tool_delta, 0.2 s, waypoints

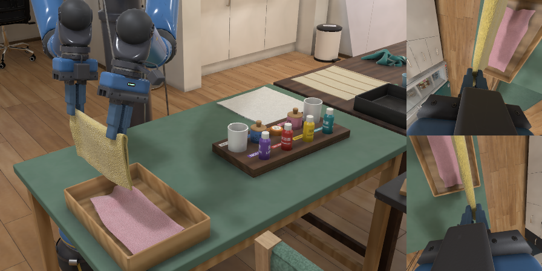R -313 460 1038, -7 97 -25, -78 -21 -59, 12. L -186 444 876, -20 91 -35, 75 37 54, 11. Base. Camera 1458, 0 46 89, 100 1 0

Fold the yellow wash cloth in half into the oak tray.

R529511493500496499498 L472491504501502498498
